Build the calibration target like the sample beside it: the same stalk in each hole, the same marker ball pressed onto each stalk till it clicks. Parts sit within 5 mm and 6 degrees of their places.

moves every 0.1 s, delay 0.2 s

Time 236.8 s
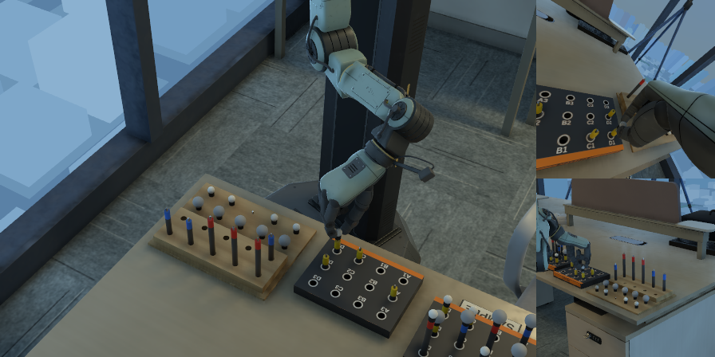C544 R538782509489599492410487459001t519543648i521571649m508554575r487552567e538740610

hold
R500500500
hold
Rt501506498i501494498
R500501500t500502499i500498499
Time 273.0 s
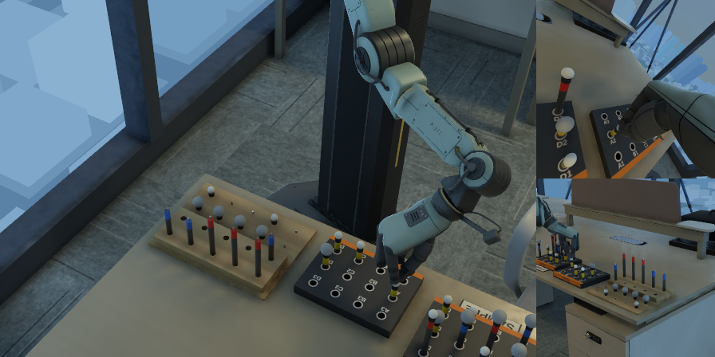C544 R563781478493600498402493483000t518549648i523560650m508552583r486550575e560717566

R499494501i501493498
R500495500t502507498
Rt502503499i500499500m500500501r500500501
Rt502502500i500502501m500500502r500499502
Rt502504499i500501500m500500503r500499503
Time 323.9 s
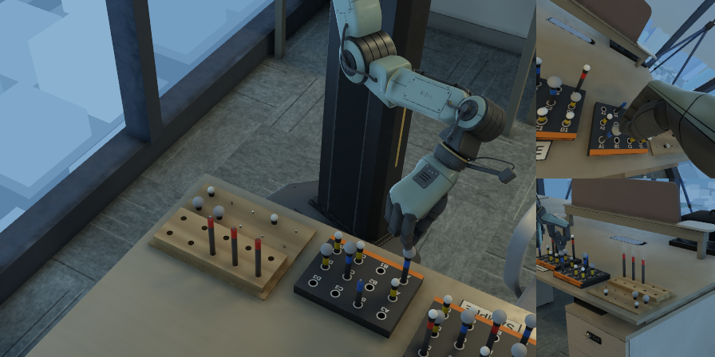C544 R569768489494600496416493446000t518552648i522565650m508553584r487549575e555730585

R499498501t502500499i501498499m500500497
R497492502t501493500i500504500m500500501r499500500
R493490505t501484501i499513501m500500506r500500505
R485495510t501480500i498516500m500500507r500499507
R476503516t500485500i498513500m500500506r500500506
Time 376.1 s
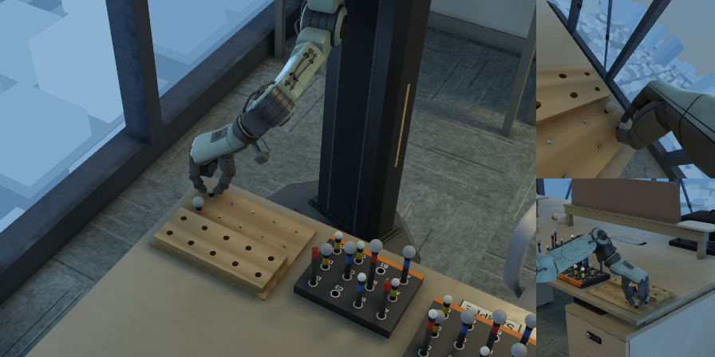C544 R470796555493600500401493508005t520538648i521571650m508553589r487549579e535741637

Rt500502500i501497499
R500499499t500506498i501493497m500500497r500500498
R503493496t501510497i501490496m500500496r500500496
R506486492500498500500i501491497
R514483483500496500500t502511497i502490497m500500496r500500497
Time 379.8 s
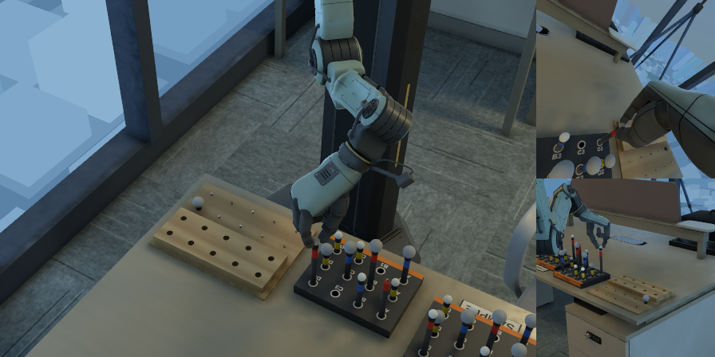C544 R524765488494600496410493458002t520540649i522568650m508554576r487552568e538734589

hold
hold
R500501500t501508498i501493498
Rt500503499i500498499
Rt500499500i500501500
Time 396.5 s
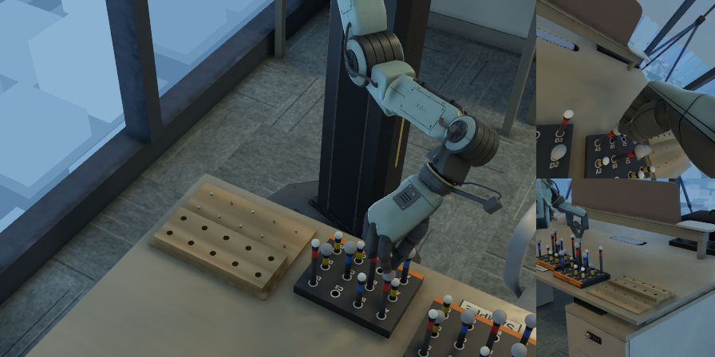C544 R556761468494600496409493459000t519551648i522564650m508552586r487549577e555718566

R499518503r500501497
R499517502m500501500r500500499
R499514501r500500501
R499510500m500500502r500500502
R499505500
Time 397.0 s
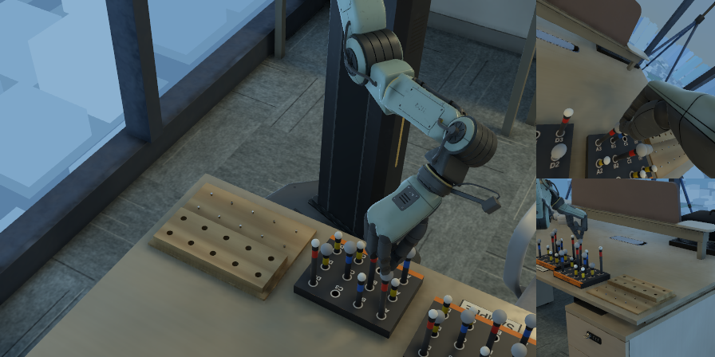C544 R556761468494600495409492459000t518553648i522566651m508552583r487549573e555718566

R500500500
R500496499
R500494499m500500501r500499501
R500495500
Rt502506498i501491497r500500501
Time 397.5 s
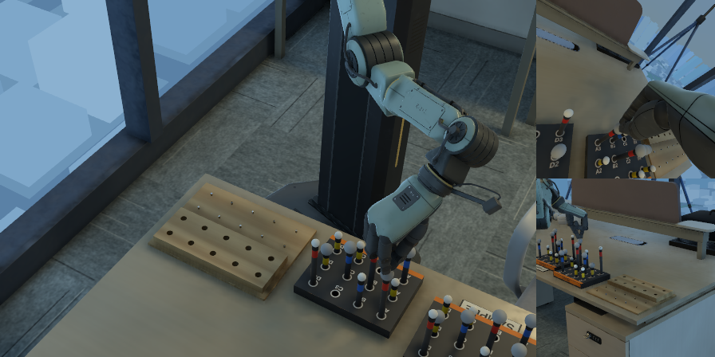C544 R556760468494600497409493459000t518552648i522565651m508552584r487549575e555718566

Rt503507498i502490497
Rt503508497i502489496m500500499r500500499
Rt503509497i502488496r500500499
Rt503510497i502488496r500500499
Rt503513496i502485495m500500499
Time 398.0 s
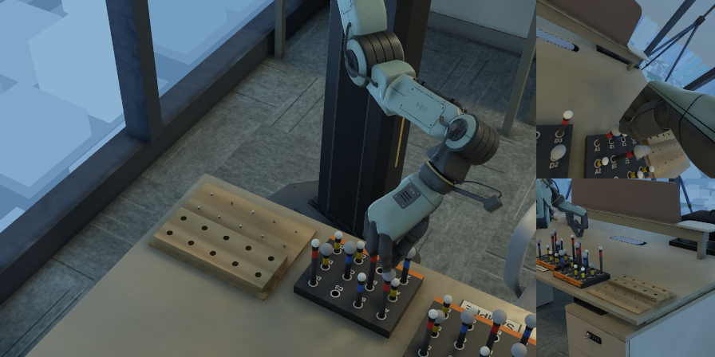C544 R556759468494600497409493459000t518551648i522564651m508552585r487549575e555718566

Rt502504498i501494498m500500496r500500497
R499496501t502500499i501498499m500500497
R498488502t501488501i499509501m500500501r500500501
R495484508t501475501i498523501m500500507r500499506
R490484518t501472500i497526500m500501508r500499507
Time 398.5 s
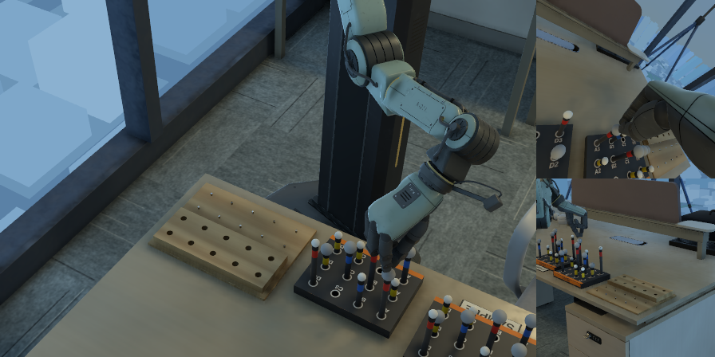C544 R555758468494600497409493459000t518550648i523565651m508552581r487549573e555718566

R485486525
R484488527t500491499m500500502
R486491523t500498500
R490494517
R494497510i500500499
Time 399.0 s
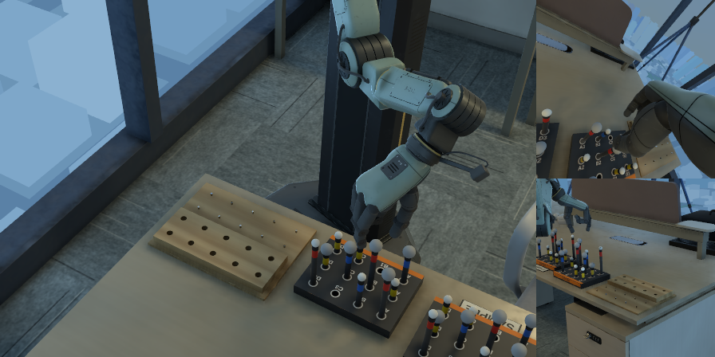C544 R549750479494600496409493459032t519521648i520591651m508553590r487548580e550725575

hold
Ri500499499
hold
hold
hold
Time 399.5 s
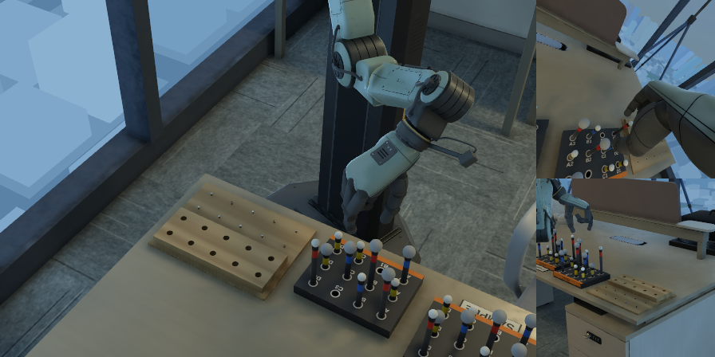C544 R547749483494600497409493459032t519521649i520591650m508552590r487548580e550726576

hold
hold
hold
hold
hold
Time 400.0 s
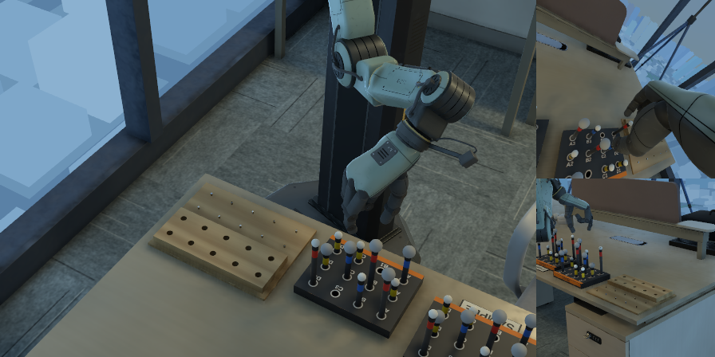C544 R547749483494600497409493459031t519521649i520591650m508552590r487548580e550726576

hold
hold
hold
hold
hold
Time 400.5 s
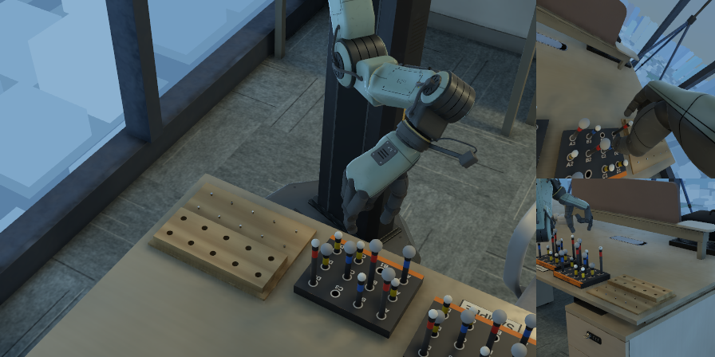C544 R547749483494600497409493459031t519521649i520591650m508552590r487548580e550726576

done
